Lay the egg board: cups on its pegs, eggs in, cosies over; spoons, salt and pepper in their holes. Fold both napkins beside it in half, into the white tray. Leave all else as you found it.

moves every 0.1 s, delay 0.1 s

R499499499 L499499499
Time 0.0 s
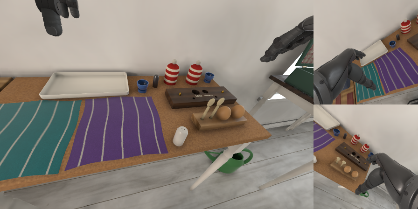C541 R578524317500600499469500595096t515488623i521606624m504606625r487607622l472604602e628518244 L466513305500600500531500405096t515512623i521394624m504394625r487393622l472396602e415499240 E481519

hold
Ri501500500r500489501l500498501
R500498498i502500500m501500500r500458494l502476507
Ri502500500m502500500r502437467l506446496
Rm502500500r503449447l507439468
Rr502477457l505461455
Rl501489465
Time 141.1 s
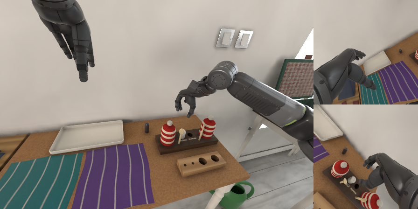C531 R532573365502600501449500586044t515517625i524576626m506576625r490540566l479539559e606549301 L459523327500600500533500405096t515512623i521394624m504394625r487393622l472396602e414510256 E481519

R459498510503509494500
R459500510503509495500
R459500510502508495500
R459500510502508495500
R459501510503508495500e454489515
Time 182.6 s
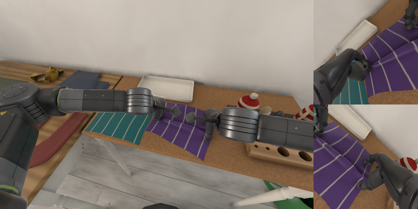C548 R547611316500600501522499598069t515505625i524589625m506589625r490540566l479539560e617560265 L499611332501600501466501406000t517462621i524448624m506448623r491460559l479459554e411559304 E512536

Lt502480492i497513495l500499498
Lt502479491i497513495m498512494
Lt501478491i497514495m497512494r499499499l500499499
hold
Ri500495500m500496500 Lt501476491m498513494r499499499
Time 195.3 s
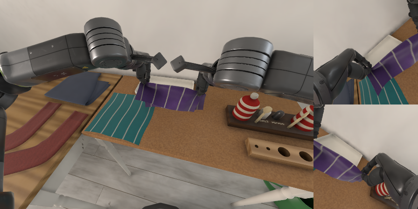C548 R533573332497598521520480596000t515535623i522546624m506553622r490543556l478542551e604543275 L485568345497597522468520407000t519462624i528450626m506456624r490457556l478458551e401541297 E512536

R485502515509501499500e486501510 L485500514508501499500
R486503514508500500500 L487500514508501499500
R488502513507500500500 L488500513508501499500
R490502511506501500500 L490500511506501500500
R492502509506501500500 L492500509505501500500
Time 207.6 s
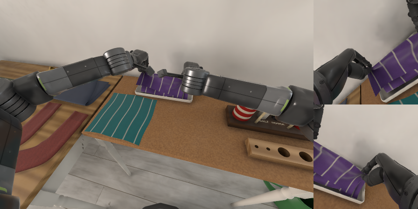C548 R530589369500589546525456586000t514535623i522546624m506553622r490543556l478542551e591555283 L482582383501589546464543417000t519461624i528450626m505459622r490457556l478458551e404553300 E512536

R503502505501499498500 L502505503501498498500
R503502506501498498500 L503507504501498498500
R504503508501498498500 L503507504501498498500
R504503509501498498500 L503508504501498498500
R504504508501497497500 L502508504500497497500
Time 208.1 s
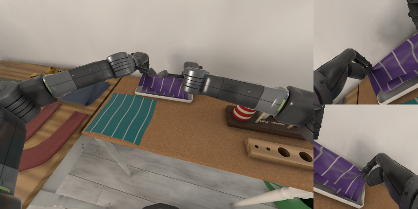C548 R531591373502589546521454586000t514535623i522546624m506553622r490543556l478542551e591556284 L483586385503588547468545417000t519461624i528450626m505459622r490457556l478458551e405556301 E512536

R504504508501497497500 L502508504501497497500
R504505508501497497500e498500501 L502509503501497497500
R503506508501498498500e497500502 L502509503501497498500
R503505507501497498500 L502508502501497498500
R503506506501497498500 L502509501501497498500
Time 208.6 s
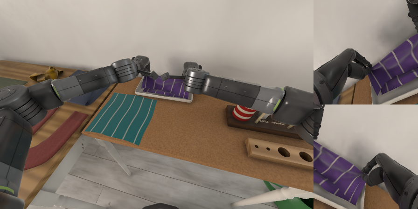C548 R532594377504588548514452587000t514535623i522546624m506553622r490543556l478542551e590556284 L484591387504588548474548416000t519461624i528450626m505459622r490457556l478458551e407560302 E512536

R504506506501497498500 L502509501501497498500
R503507506501497498500 L502509501501497498500
R503506506501497498500 L502510501501497498500
R502506505501497498500 L501508501501498498500
R503505504 L501507500501498499500
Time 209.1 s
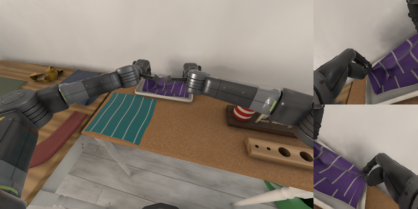C548 R533597381505587549508451587000t514535623i522546624m506553622r490543556l478542551e590558284 L484596388505587550481550415000t519461624i528450626m505459622r490457556l478458551e409564302 E512536

R502504503501498499500 L501506499501498499500
R502502502 L502504499
R502501502 L501502499500499499500
R501500501500499500500
hold
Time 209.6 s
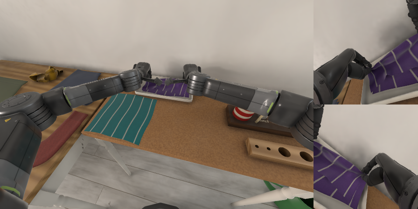C548 R534599383505587550505450586000t514535623i522546624m506553622r490543556l478542551e589559284 L485599388506586550483550415000t519461624i528450626m505459622r490457556l478458551e409566302 E512536

hold
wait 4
R501498498500501499500
R500497497 L501498499500501500500
R499495495500502499500 L500497499499502499500
R499494495499502499500 L500496499499502499500
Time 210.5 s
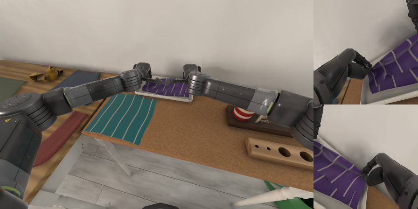C548 R534599383506587550505450587000t514535623i522546624m506553622r490543556l478542551e589559284 L485598388506586550483550415000t519461624i528450626m505459622r490457556l478458551e409565302 E512536

R499493494499503499500 L500495499499503499500
R499492493499503499500 L501495499499503499500
R499492492499504499500 L501495499499504498500
R499491492498504498500 L501494499499504498500
R499491492498505498500 L500494499499505498500
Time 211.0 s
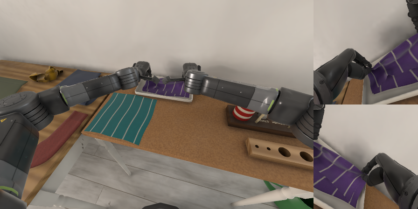C548 R534596380510587548509452587000t514535623i522546624m506553622r490543556l478542551e588556285 L485597388511587548479549415000t519461624i528450626m505459622r490457556l478458551e407564301 E512536

R498490492498504498500e493491503 L500494499498504498500
R498491492498504498500e494491502 L500495498498504498500
R499491492499504498500 L501495498499504498500
R499493491499505498500 L500496498499504498500
R499492492498505498500 L500495499498504498500
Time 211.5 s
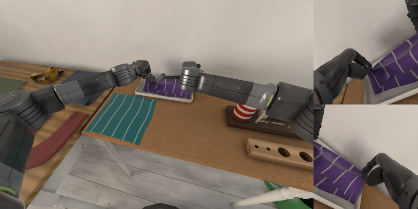C548 R533592376517588544513454588000t514535623i522546624m506553622r490543556l478542551e586553286 L485595388517588545475548416000t519461624i528450626m505459622r490457556l478458551e405562300 E512536

R498492492498504498500 L500495499498505498500
R499492492498504498500 L501495498499505498500
R498493491499504499500 L501495498499505499500
R498492491499505499500 L501495498498504499500
R498492490498505499500 L501495498498504500500
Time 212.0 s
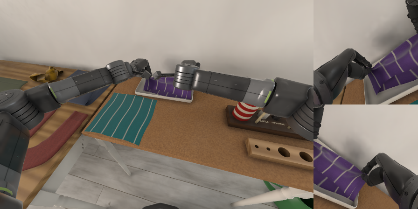C548 R532589372522589540519456588000t514535623i522546624m506553622r490543556l478542551e583551287 L485594388523589540470546417000t519461624i528450626m505459622r490457556l478458551e404560299 E512536

R498492491498505499500 L501495498498504500500
R498493491498505500500 L501495498499505499500
R498494491499504500500 L501495498499505499500
R498494490498504499500 L501495498498505499500
R499494490498505499500 L501495498498504500500
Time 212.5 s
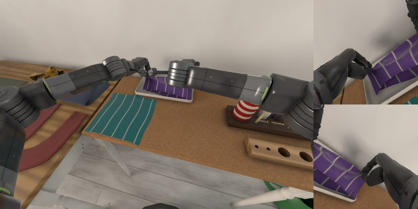C548 R531586368526590536525458587000t514535623i522546624m506553622r490543556l478542551e580549288 L486592387527589536464544418000t519461624i528450626m505459622r490457556l478458551e403557299 E512536

R499494491498505499500 L501496497499504500500
R498494492499504500500e493494502 L501496497499504499500
R498494493499503500500 L501496498499504499500
R499495494499503500500 L501497498499503500500
R500497495 L502497498499502500500
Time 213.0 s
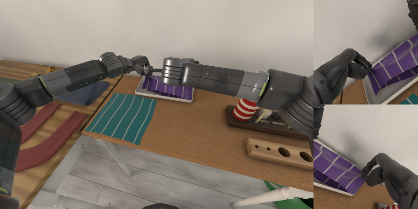C548 R530584364530590531531460586000t514535623i522546624m506553622r490543556l478542551e578546288 L486591387530590531459542419000t519461624i528450626m505459622r490457556l478458551e402555299 E512536

R500498496499502500500
L501498499500501500500
hold
hold
hold
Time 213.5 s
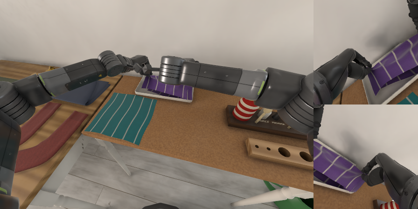C548 R530583363530591529533461586000t514535623i522546624m506553622r490543556l478542551e577546288 L486590386531590530457542420000t519461624i528450626m505459622r490457556l478458551e403554299 E512536

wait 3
R501498499501500500500 L501498498
R501499499501499500500 L500497498
R501499499501499501500 L500496498501499501500
R501500500501499502500 L500496498501498502500
R501499500501498503500 L500495497501498503500
R501500500501498503500 L499495497501498503500
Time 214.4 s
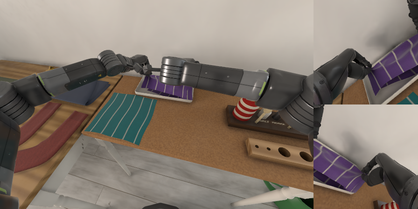C548 R530584364529591531532460586000t514535623i522546624m506553622r490543556l478542551e578547288 L486590386529590532458542419000t519461624i528450626m505459622r490457556l478458551e402554299 E512536

R501499500501498503500 L499494497502498503500
R500500500502498503500 L499494497502498503500
R501500500502497503500 L498493497501498503500e500494500
R501500500501497503500 L498494497501497503500e502494501
R501499501501498503500 L499494497502497503500
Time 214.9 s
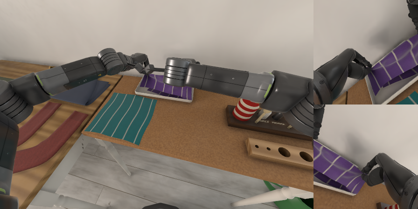C548 R530584364523591534530460587000t514535623i522546624m506553622r490543556l478542551e582548287 L484587385523591534459541419000t519461624i528450626m505459622r490457556l478458551e402552299 E512536

R500499500502498503500 L499495496502497503500
R500501500502498503500 L499495496501498503500
R501501500502497503500 L499494497501498503500
R501500500501497503500 L499494497502498504500
R501500499501497503500 L499495496502497504500
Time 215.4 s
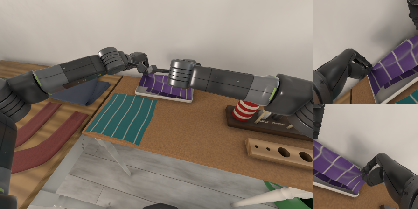C548 R529585365517591537529459587000t514535623i522546624m506553622r490543556l478542551e585550286 L483585385517591538460541418000t519461624i528450626m505459622r490457556l478458551e402551299 E512536

R500499499502498503500 L499494495501497503500
R501500499502498503500 L499494495501498503500
R501500498501498504500 L499493494502498504500
R500501498501498504500 L499494493502499504500
R499502497502499504500 L499494492501499504500
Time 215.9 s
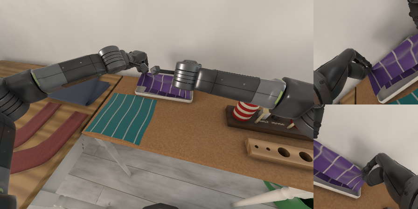C548 R529586365510591540528459587000t514535623i522546624m506553622r490543556l478542551e588551285 L482583383510591541461541418000t519461624i528450626m505459622r490457556l478458551e402550299 E512536

R500502495502499503500 L498495491501499504500
R500501494501499504500 L499495491501498504500
R499500493501499504500 L499496490501498503500
R499501492501499503500 L499496489501499503500
R498501490501498502500 L498497488
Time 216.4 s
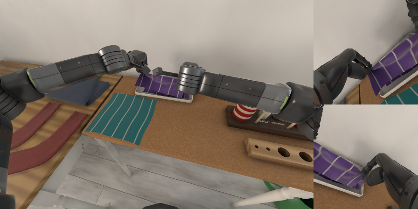C548 R528587363503591542529459587000t514535623i522546624m506553622r490543556l478542551e590554284 L481581379503590542461540417000t519461624i528450626m505459622r490457556l478458551e401548298 E512536

R498501489e505499498 L497498489500499501500
R498500489 L498498489
R499499491 L499498490
R499499492 L499498491
R499499494500499500500 L499499493
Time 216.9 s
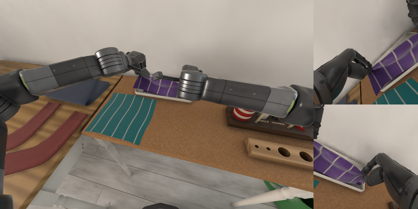C548 R527587359502591542528459587000t514535623i522546624m506553622r490543556l478542551e592553283 L480580374502590543461540417000t519461624i528450626m505459622r490457556l478458551e398548296 E512536

R500499495 L500499495
hold
R501499498
hold
hold
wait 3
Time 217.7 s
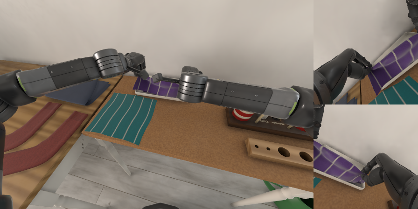C548 R526587357501591542527459587000t514535623i522546624m506553622r490543556l478542551e592553283 L479581372502591542461540417000t519461624i528450626m505459622r490457556l478458551e398548296 E512536

R501499500 L500499499501499500500
R502499501 L501500500
R502499503500499500500 L501501500500498500500
R503499505500498499500 L502501501500498499500
R504499506501497499500 L502501502500497499500
R504500507501497498500 L502501503500497499500
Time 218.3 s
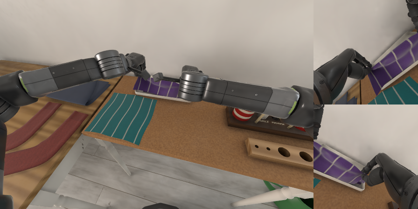C548 R527587359501591542525459588000t514535623i522546624m506553622r490543556l478542551e593553283 L480581373501590543463541416000t519461624i528450626m505459622r490457556l478458551e399549296 E512536

R504500508500497498500 L502502503500496499500
R504500509500496498500 L502503503500496498500
R504500509501496499500 L502504503501496498500
R505501508501496499500 L502504503501496499500
R504503508501497498500 L503505503501496499500
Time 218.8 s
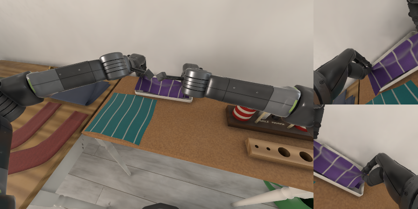C548 R529588364501590543518457589000t514535623i522546624m506553622r490543556l478542551e594554282 L480584375501590543470542414000t519461624i528450626m505459622r490457556l478458551e401551298 E512536

R504504508501498498500 L503506504501497498500
R504505508501498498500 L503508504501497497500
R504505508501497498500e499500500 L503510504501498497500
R504506508502497498500 L503510503502498498500
R504506507502498498500 L503509503502498498500
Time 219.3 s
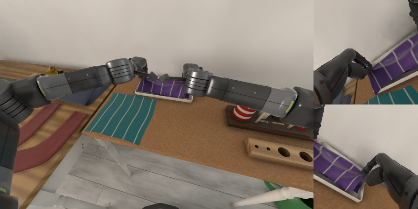C548 R531591369503590544512456589000t514535623i522546624m506553622r490543556l478542551e594554282 L481588378502589545476544413000t519461624i528450626m505459622r490457556l478458551e403554299 E512536

R503508506501498498500 L503511503501497498500
R503507506501498498500 L503510503
R503507506501498499500 L502510502501498499500
R504507506501498499500 L502509502501498498500
R503508505501498499500 L502510502
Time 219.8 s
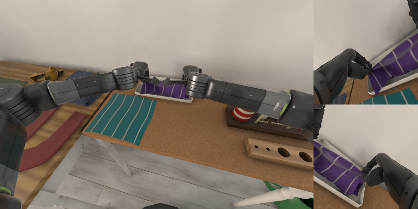C548 R532595373504589546508454588000t514535623i522546624m506553622r490543556l478542551e593557282 L482594380503588546481546413000t519461624i528450626m505460622r490457556l478458551e405558300 E512536

R503508504501498498500 L503509502500498499500
R503506504 L502507501
R502504503500499499500 L502506500501499499500
R501503502 L501504500501499499500
R501502501 L501502500
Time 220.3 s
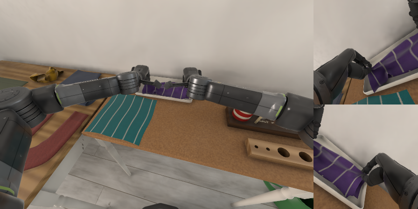C548 R533599375505588547504453588000t514535623i522546624m506553622r490543556l478542551e593559283 L483599381504588547484547413000t519461624i528450626m505460622r490457556l478458551e406561301 E512536

hold
L501500499
hold
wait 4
R501499500
R501499500500499500500 L501499500
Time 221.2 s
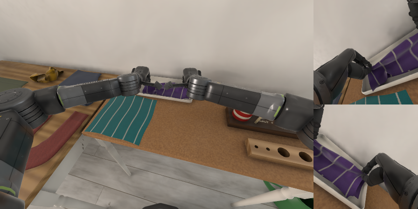C548 R533600376505588547505453588000t514535623i522546624m506553622r490543556l478542551e593560283 L483599381504588547484547413000t519461624i528450626m505460622r490457556l478458551e407561301 E512536

R501500502 L501500502
R502500503 L501500503499499500500
R502501504 L501501503
R502500504500499500500 L502501503499499499500
R501501504 L502502504
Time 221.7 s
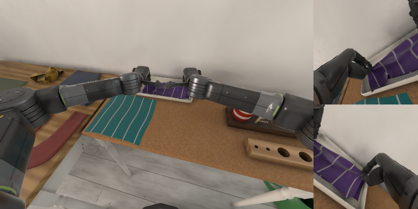C548 R534601378504589546503454588000t514535623i522546624m506553622r490543556l478542551e592560283 L484600383504589546485546413000t519461624i528450626m505460622r490457556l478458551e408561302 E512536

R501501505 L501501504
R501502505499500499500e495497503 L501502503500499500500
R502501504 L501502503
R501501504 L502502503
R502502504500499500500 L501502504499500500500
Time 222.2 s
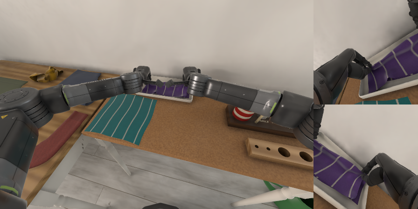C548 R534602381505589545502454589000t514535623i522546624m506553622r490543556l478542551e590559284 L484602385503589546487546412000t519461624i528450626m505460622r490457556l478458551e410562303 E512536

R501502503 L502503503
R502503503499500500500 L501503503
R501504503 L501503503
R501503504 L501502503
R501503503 L501502503499500500500
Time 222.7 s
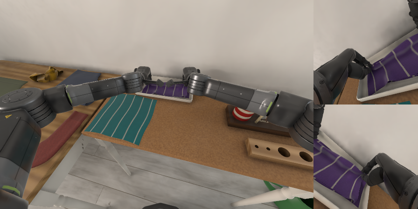C548 R534604383505590544502456590000t514535623i522546624m506553622r490543556l478542551e589560284 L484604387503589545487545412000t519461624i528450626m505460622r490457556l478458551e411563303 E512536

R501502502500500501500 L501502502
R501502502 L501501501
R501501501500500500500 L501501500e503498502
R501500500
hold
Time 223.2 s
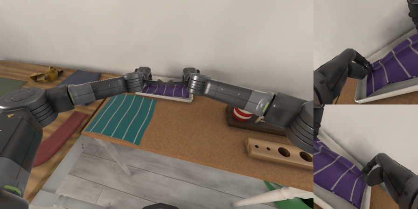C548 R535605384504590544502456590000t514535623i522546624m506553622r490543556l478542551e588561284 L485605388504590544487544411000t519461624i528450626m505460622r490457556l478458551e412562304 E512536

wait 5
Rt504522492i497488494 Lt499475489m499506496
Rt503515495i499496498m501500500r500499502l501499502 Lt498484493i494508496m500498499r500501502l500501501
Rt502502500i502510502m501508503r500499504l501499503 Lt497500499i497495500m501484503r500503506l501502505
Rt501494501i502518501m500512503r500498509l501498507 Lt496510501i498486501m501476504r500504507l501503506
Rt501491502i501517501m500511503r500499505l500499504 Lt495514502i499486500m501478504r500501507l501501507
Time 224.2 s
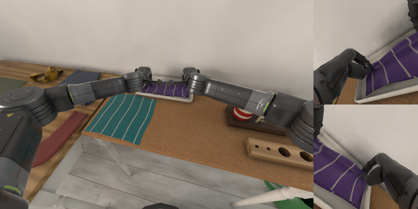C548 R535605384504590544502456590006t515536623i524554625m506560624r490542560l479541554e588561284 L485605388504590544487544411001t518461623i525444626m506447624r490460561l479461555e412562304 E512536

Ri500513500 Lt496513502i499488499m500483501r500500504
Ri500505500m500502501r500500502l500500502 Lt499505500i498495499m500495500r500500502
Rt500499500 Li499499500m500499500r500500501l500500501
Lt501499500m500502500r500500501
Rr500499501l500500501 Li500501500
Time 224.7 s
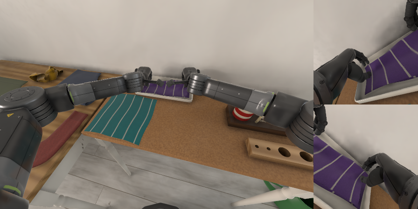C548 R535605384504590544502456590023t515528624i524566625m506566626r490541565l478540559e588561284 L485605388504590544487544411024t515473625i524434626m506434625r490460566l479461559e412562304 E512536

Rr500499501
Rl500499501
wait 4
R500497499 L501497499
R500495499 L501495499
R500492498 L501492499
R500490498 L500490499
R500487498 L500487499
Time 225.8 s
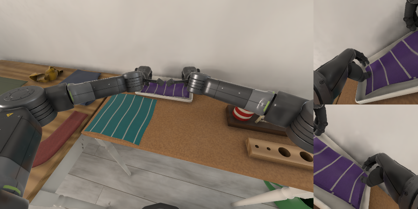C548 R535603384504590544502456590023t515528624i524566625m506566626r490540566l478539560e588560284 L485603388504590544487544411023t515472625i524434625m506434625r490460566l479461559e412561304 E512536

R500486497 L500486499
R500484496500501500500e500489500 L500485498500501500500
R500483496 L500484497
R499483495499501500500 L500483497500501500500
R499486493498501500500 L500485496499502500500
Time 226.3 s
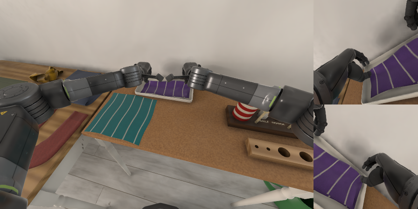C548 R534596383505590544503456590023t515528624i524566625m506566626r490540566l478539560e589555284 L484597388504590544486544411023t515472625i524434625m506434625r490460566l479461559e411557303 E512536

R499485493498502501500 L499485496498502501500
R499486492498502501500 L499485495498502501500
R499488492499502500500 L499487495
R500490493499502500500 L499490495499501500500
R500493495 L500491497499501500500
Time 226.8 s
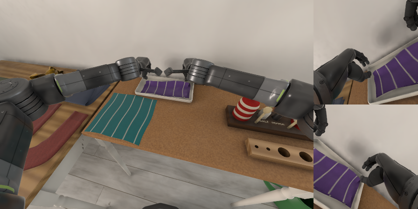C548 R534591380506591541506458591023t515528624i524566625m506566626r490540566l478539560e589552284 L484591386504591542483542411023t515472625i524434625m506434625r490460566l479461559e409554303 E512536

R499494496 L500493498499501500500
hold
hold
hold
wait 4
R498499497499500500500t500495500i500505500m500505499 L498498497t500505500i500495500m500495500
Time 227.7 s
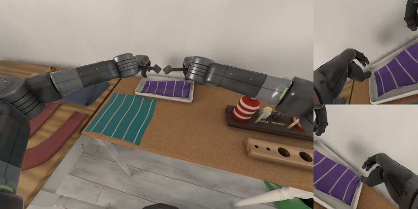C548 R533589379506591541507459591023t515528624i524566625m506566626r490540566l478539560e590551284 L484589386505591540482541410023t515472625i524434625m506434625r490460566l479461559e409553303 E512536

R494499494498501500500t500489500i500511500m500511499 L494498494499501500500t500511500i500489500m500489500
R489498491498501500500t500484500i500515500m500515500 L489498492498501500500t500516500i500484500m500485500
R486498488498501501500t500482500i500517500m500517500 L486498490497501501500t500518500i500483500m500483500
R482498486497501501500t500482500i500517500m500517500e490495504 L483498489496502501500t500518500i500483500m500483500
R479498484495502501500t500482500i500516500m500518500 L480498487495502501500t500518500i500485500m500482500
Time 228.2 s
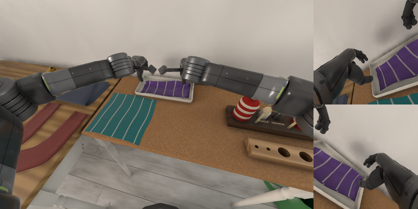C548 R528589374506593537508463592065t515507625i524587626m506587625r490540566l478539560e587550285 L478589382505593537480537409066t515493625i524413626m506413625r490460566l479461559e403552300 E512536

R476498482495502501500t500486500i500515500m500516500 L476498485495502501500t500515499i500485500m500485500
R474499480495502501500t500490500m500510500 L475499483495502501500t500510499
R474499479494502501500 L474499483495502501500
R474498479494502501500 L475498483494502501500
R474498480494502501500 L474498483494502502500m500499500
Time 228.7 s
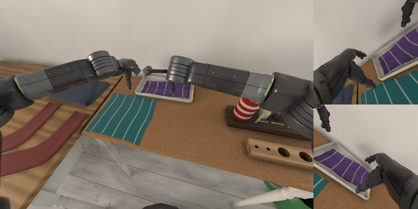C548 R515589365505596528512472595096t515491624i524601626m506603625r490540566l478539560e579549288 L466589374505596528477529407096t515509624i524398625m506398626r490460566l479461559e393551292 E512536

R474499480495502501500e480495505 L474498483494502502500
R474499480495502501500 L474499483494503501500
R474499479495502502500 L474498483494503501500
R474498480494502502500 L475498483494502501500
R474499479494503501500 L475499483494502502500
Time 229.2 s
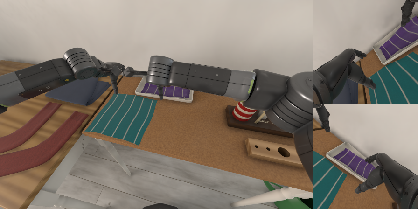C548 R502589355504598519516481597096t515491624i524601626m506603625r490540566l478539560e570547290 L453589366504598518472519406096t515509624i524398625m507397626r490460566l479461559e384550282 E512536

R475500480493503501500 L476501483493503502500
R476502479493503502500 L477503482492503502500
R479506479493502502500e481501502 L480506481493502502500
R480510477494501501500 L482510480495501502500
R484513478495500501500 L485514480496500501500
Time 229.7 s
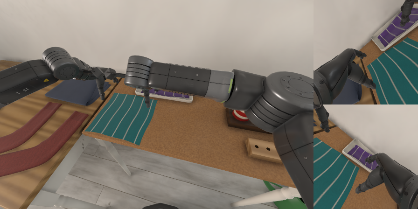C547 R490590346502600507522493597096t515491624i524601626m506603625r490540566l478539560e559546293 L441590359501600507467507406096t515509624i524398625m507397626r490460566l479461559e377548277 E512536

R488515479496500501500 L488515482496500501500
R493516483496500501500 L493514485496500501500
R496514487497500501500 L497512488497500501500
R498511490497500501500 L498510491498500501500
R499508492 L499507493498500501500
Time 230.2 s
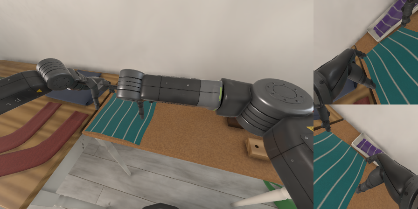C547 R485597338501600501522499598096t515491624i524601626m506603625r490540566l478539560e557550293 L437597352500600502467502406096t515509624i524398625m507397626r490460566l479461559e374550272 E512536

R499503495 L500503495
hold
R501499499 L500499499
L500499499
hold
